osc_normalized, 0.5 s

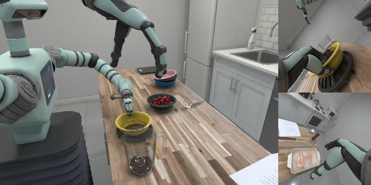R 337 -458 468, 0 0 -100, 67 -74 0, 81, tips 13 -10 103, 18 89 104, 3 90 105. L 399 52 58, 1 -57 -82, -2 82 -57, 3, tips 14 -17 107, 17 -33 91, 4 -33 91. Camera 271 -773 561, 20 89 -41, 97 -23 -4

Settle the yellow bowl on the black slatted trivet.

[0.000, 0.000, 0.000, 0.000, 0.000, 0.000, -1.00, 0.000, 0.000, 0.000, 0.000, 0.000, 0.000, 0.000, 0.000, 0.000, 0.000, 0.000, 0.000, 0.000, 0.000, 0.000, 1.00, -0.010, -0.007, -0.005, 0.000, -0.006, 0.011, 0.017, 0.004, -0.032]
